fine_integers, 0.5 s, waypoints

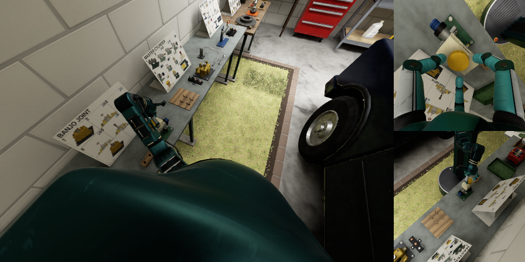R 342 422 195, 0 1 -100, -97 -23 -1, 60, tips 0 -38 153, 33 19 152, -33 19 153. Base. Camera 89 29 801, 44 21 -87, 43 -90 0
34165,42228,19529,-24573,19367,71,6001,0,-3826,15250,3334,1925,15236,-3304,1908,15253,0,0,0

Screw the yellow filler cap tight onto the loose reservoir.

30551,36499,24710,-21943,17286,560,6125,0,-3811,15250,3345,1956,15228,-3310,1922,15247,-8,-1,-1
